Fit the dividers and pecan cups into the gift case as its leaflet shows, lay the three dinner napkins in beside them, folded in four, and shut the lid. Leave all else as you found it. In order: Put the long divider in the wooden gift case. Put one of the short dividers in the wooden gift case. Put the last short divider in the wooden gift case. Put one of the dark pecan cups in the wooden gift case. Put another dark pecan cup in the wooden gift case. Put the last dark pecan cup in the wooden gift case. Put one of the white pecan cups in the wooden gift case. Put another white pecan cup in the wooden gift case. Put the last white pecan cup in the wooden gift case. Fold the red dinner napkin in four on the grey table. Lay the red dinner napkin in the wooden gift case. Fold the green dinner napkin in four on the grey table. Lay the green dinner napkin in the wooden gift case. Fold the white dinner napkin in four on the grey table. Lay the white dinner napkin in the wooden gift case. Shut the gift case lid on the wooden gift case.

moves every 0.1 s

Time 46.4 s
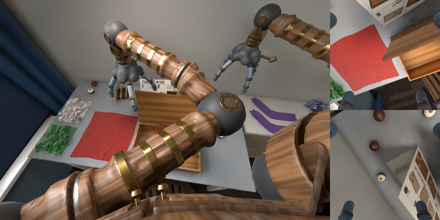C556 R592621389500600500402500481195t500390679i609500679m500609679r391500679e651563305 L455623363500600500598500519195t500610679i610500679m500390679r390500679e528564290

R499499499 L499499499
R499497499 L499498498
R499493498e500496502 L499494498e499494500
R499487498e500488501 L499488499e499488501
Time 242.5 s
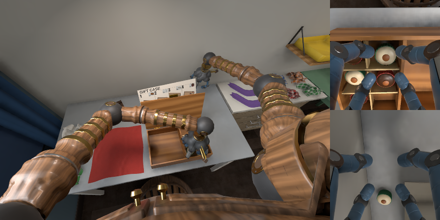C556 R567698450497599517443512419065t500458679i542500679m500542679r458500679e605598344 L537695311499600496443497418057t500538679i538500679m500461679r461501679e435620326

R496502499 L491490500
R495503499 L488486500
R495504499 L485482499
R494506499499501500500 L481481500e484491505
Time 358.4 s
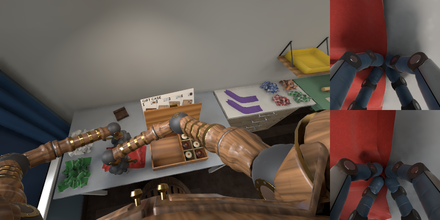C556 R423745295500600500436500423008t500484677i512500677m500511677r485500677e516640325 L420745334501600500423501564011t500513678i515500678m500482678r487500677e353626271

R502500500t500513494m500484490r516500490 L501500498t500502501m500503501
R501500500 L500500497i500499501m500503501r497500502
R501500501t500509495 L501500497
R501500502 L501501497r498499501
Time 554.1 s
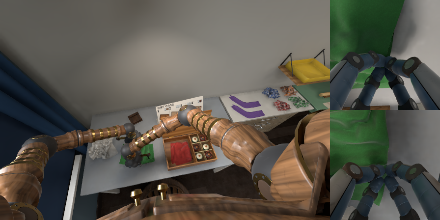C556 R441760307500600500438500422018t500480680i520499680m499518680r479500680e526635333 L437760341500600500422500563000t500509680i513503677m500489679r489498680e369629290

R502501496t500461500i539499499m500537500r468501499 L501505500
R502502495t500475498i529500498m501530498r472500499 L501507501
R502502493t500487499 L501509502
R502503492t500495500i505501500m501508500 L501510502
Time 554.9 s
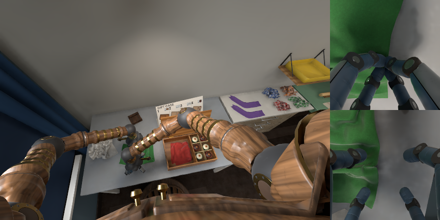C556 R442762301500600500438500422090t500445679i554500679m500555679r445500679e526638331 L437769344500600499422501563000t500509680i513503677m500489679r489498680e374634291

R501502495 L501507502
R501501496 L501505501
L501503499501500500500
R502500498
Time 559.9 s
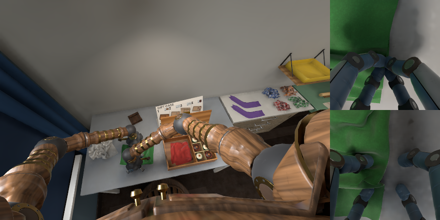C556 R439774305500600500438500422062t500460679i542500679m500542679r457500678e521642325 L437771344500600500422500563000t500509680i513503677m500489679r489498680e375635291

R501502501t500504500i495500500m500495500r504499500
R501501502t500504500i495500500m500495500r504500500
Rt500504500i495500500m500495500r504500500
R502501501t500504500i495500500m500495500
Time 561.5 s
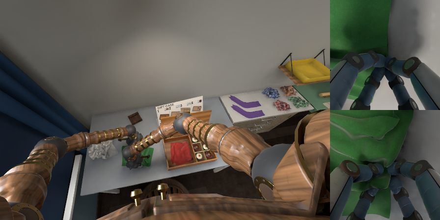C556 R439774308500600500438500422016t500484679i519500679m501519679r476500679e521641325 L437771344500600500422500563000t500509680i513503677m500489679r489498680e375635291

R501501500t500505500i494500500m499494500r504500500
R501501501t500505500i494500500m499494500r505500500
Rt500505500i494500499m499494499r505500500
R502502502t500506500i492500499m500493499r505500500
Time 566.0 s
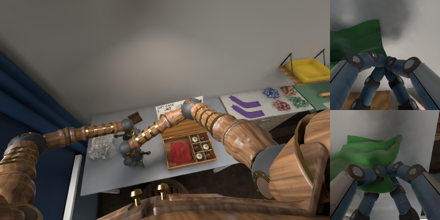C556 R443745306499600500438500422003t500489679i515500681m501512680r485502679e531630339 L439743340500600501422500562000t500509680i513503677m500489679r489498680e362623290

R509486493500498500500 L507484492499498500500
R509486492500498499500 L507484492
R509487492500498499500 L508485492500498500500
R509488491500498500500 L508485491e498495502
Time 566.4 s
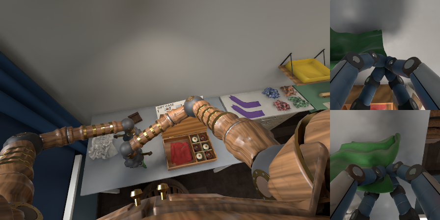C556 R447739303500600500440500420003t500489679i515500681m501512680r485502679e534628342 L441736337500600500420500560000t500509680i513503677m500489679r489498680e360621289

R509488491500498500500 L508485491500498500500
R510488492 L508486492
R509489493500499500500e503493506 L508488492499499500500
R507491494500498500500e501494505 L506490493
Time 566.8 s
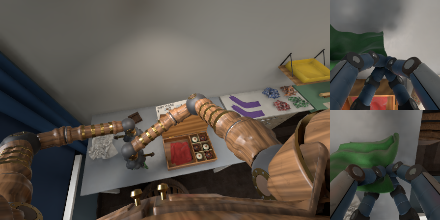C556 R450734300499600501442500419003t500489679i515500681m501512680r485502679e536625344 L444731334500600500419500558000t500509680i513503677m500489679r489498680e359620290

R505493495e501497503 L505492495500499500500
R504495496 L503494497
R503497498 L503496497
L502498498
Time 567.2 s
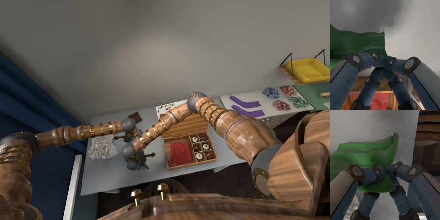C556 R452731298500600500443500418003t500489679i515500681m501512680r485502679e537624345 L446728332500600500418500557000t500509680i513503677m500489679r489498680e359619289

R502499499
hold
hold
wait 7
R501499499 L501498499
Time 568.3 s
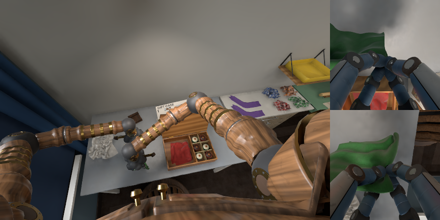C556 R452731298500600500443500418003t500489679i515500681m501512680r485502679e537624345 L446728332500600500418500557000t500509680i513503677m500489679r489498680e359619289

Re500502502 Le499502502
Re501504504 Le498505503
Re501506504 Le498507503
R501498500e502507505 Le497507503
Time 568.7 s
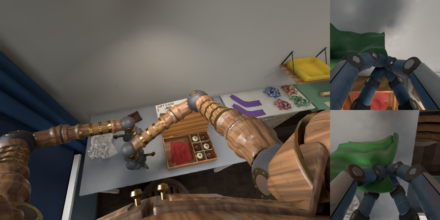C556 R452728298500600501443500418003t500489679i515500681m501512680r485502679e537623346 L446724332500600500418500557000t500509680i513503677m500489679r489498680e358617290

Re502509505 Le497509503
Re501510505 Le497510503
Re501510506 Le497511503
Re501511506 Le497511503
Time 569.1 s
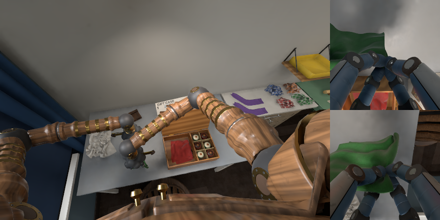C556 R452719298500600501443500418003t500489679i515500681m501512680r485502679e538618348 L445715332500600500418500557000t500509680i513503677m500489679r489498680e356613290

Re501511505 Le497511504
Re500511505 Le497511504
Re500511505 Le497511504
R501500499e500511505 Le497511504
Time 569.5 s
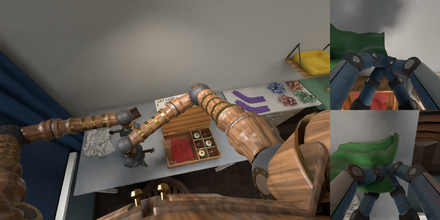C556 R452711298500600501443500418003t500489679i515500681m501512680r485502679e538616350 L446707332500600500418500557000t500509680i513503677m500489679r489498680e354609291

Re500510505 Le498510503
Re500508504 Le499509503
Re500507503 L501500499e499508503
R501500499e500506502 Le500506502
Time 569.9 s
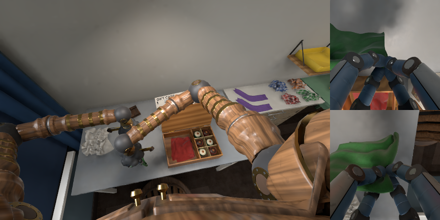C556 R452703298500600500443500418003t500489679i515500681m501512680r485502679e538612352 L445699332500600500418500557000t500509680i513503677m500489679r489498680e352606292

Re501504502 Le500505502
hold
hold
R501500499
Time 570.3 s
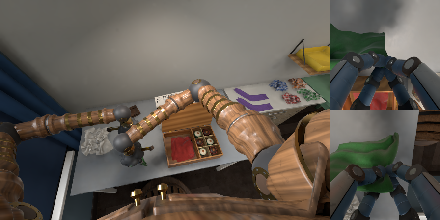C556 R452701298500600500443500418003t500489679i515500681m501512680r485502679e538611352 L446698332500600500418500557000t500509680i513503677m500489679r489498680e352605292

hold
hold
R503501500 L503501500
R505501500 L505502500
R508502500 L508503500
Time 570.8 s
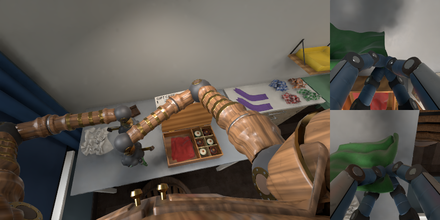C556 R453702298500600500443500418003t500489679i515500681m501512680r485502679e539612352 L446698332500600500418500557000t500509680i513503677m500489679r489498680e353606293

R510503500 L510504500501499501500
R514505501 L514505500
R517507501 L516507501501500500500
R519508501501500500500 L518508502502500500500
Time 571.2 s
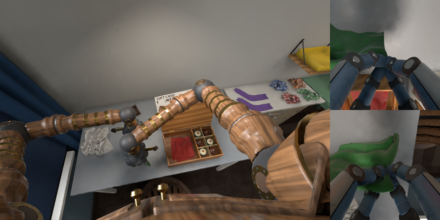C556 R458704299500600500443500418003t500489679i515500681m501512680r485502679e544612353 L452701333500600501418499557000t500509680i513503677m500489679r489498680e357609296

R520507501 L519509502
R520508501501499500500 L521510501
R520508502 L520509501502500501500
R521508502501500500500 L520509502
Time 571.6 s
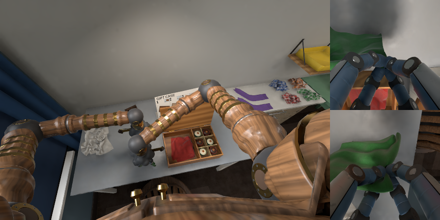C556 R465708300500600502443501418003t500489679i515500681m501512680r485502679e551613353 L459705334499600502418498557000t500509680i513503677m500489679r489498680e364614300

R521508502 L521509502502500500500
R521507502 L520508502
R521507502 L520508502501500500500
R520507503 L520508502
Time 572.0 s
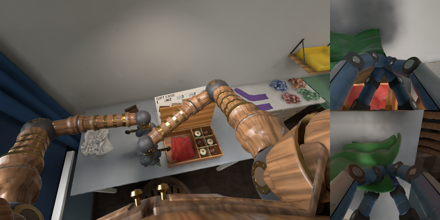C556 R475712301499600502443502418003t500489679i515500681m501512680r485502679e559612353 L468710335499600505418496557000t500509680i513503677m500489679r489498680e372618304

R520507503 L521507502
R521507502e516494501 L521507502
R521507502 L520507503
R520507503 L520507503
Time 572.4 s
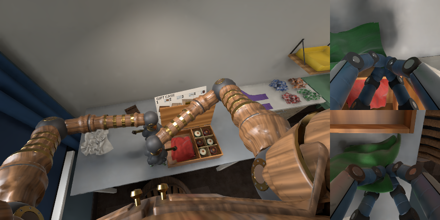C556 R483715302499600503443502418003t500489679i515500681m501512680r485502679e567611353 L476713336498600505418496557000t500509680i513503677m500489679r489498680e380622308

R520506503 L521506503
R520505503 L521505503
R520505502 L520505502
R521505502 L520505502
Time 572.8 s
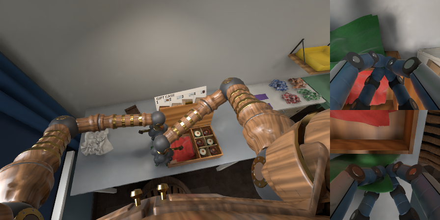C556 R492718304499600503443502418003t500489679i515500681m501512680r485502679e575609352 L485716338498600505418496556000t500509680i513503677m500489679r489498680e389625311

R521504503 L521504503
R521503503 L521503503
R520502503 L520502503
R520502503 L520502502e519501508
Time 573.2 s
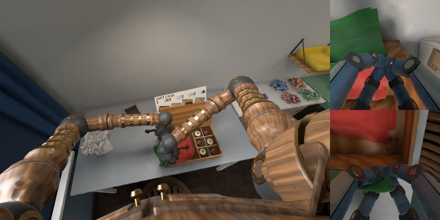C556 R501719306499600503443502418003t500489679i514500680m500512680r485502679e584606351 L494718340498600504418496557000t500509680i513503677m500489679r489498680e397627314

R521502503 L521501503
R521501503 L521501503
R520501503 L521501503
R521502503 L520501503
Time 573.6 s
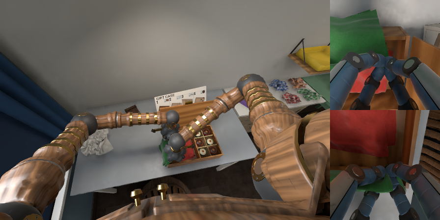C556 R511720308499600503443502418003t500489679i514500680m500512680r485502679e592602350 L505719342498600504418496557000t500509680i513503677m500489679r489498680e407627317

R521502503 L520501503
R520502502 L520502503
R520503503 L520503503
R520504503e522495491 L520503503
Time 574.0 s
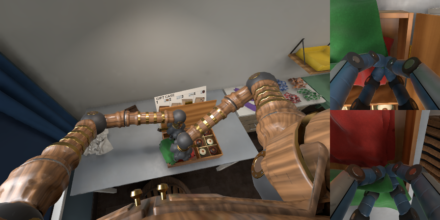C556 R521722309499600502443502418003t500489679i514500680m501512680r485502679e600597348 L514720344498600504418496557000t500509680i513503677m500489679r489498680e416628319

R519504503e532506480 L520504502
R519504502501500500500e538513471 L520505502
R520505502e539514467 L520505502
R520506502e537514464 L519505502
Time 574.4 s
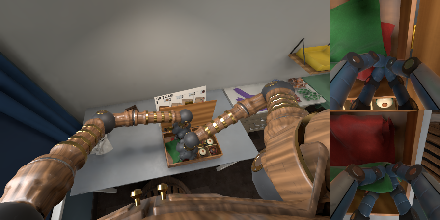C556 R529723311499600503443502418003t500489679i514500680m501512680r485502679e616602336 L522722345498600504418496557000t500509680i513503677m500489679r489498680e426628320

R518506503e534514463 L519505503
R517505503e530511465 L517505503
R516505502e524509469 L515505502
R513504502e519507474 L513503502
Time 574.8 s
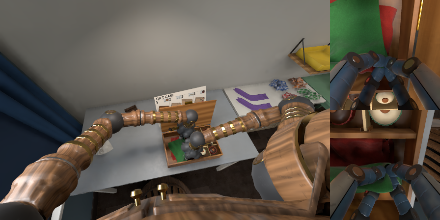C556 R538727313499600503443502418003t500489679i514500680m501512680r485502679e628607321 L531725347498600504418496557000t500509680i513503677m500489679r489498680e434628320

R510503501e514506479 L510503501
R506502500e509503487 L506502500
R503501500e504501493 L503500499
L501499500
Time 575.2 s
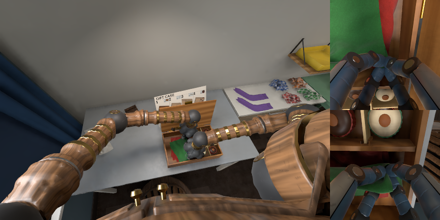C556 R541728313499600503443502418003t500489679i514500680m501512680r485502679e633609314 L535726348498600505418496557000t500509680i513503677m500489679r489498680e438628320

R500499499
hold
hold
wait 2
R498499499 L498499498
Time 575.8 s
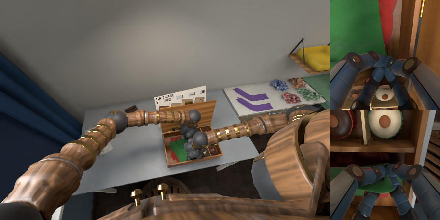C556 R541728313499600503443502418003t500489679i514500680m501512680r485502679e633609314 L535726348499600505418496557000t500509680i513503677m500489679r489498680e438628320

R497499499 L497499498
hold
hold
hold
Rt500514491i476500485m499477485r520498487 L499500499t500485490i483497489m500520487r523502485
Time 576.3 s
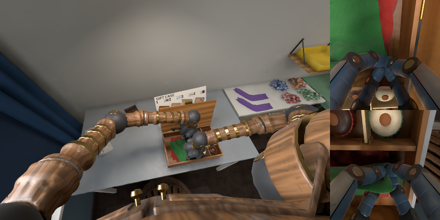C556 R541728313499600503443502418003t500489679i514500680m500512680r485502679e633609314 L535727348499600505418496557000t500509680i513503677m500489679r489498680e438629320

Rt500503495i489500491m499491491r508498493 L499501499t500497495i494497495m500508493r510502492
R498500500t500488499i507499497m500509497r493498498 L499502498t500512500i507497500m500492499r493502497
R497500500t500483500i514500499m500517499r486499500 L499503497t500516501i512497502m500486501r485502500
R497499500t500483502i516500501m500519502r485499502 L498504497t500516501i513498503m500484502r483501501
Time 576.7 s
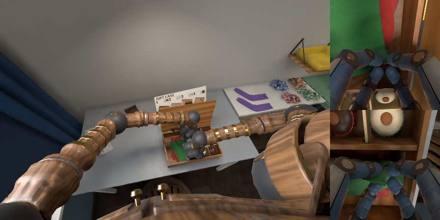C556 R540728314499600503443502418027t500475678i523500678m500522677r477500677e632610314 L534728347499600505418496557022t500522679i521500678m500480678r480500678e438629320

R497499500t500492501i510500501m500512502r490500502 L498503498t500508500i508500502m500491502r490500502
Rt500498501i504500501m500504501r497500501 L499502498t500502500
Rt500501500 L499502498
R499500499 L499501498t500499500
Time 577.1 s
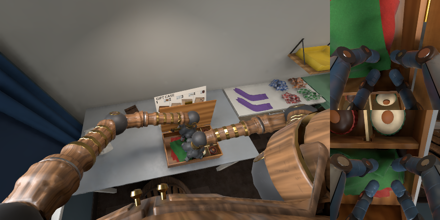C556 R540728314499600503443502418039t500471679i530500679m500529679r471500679e632610314 L534729347499600504418496557033t500526679i526500679m500474679r475499679e438630319

Ri499500500 Lm500501500r499501500
R499499499
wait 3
Lr499501501
hold
hold
R499498499 L499497499
L499493499r499502500
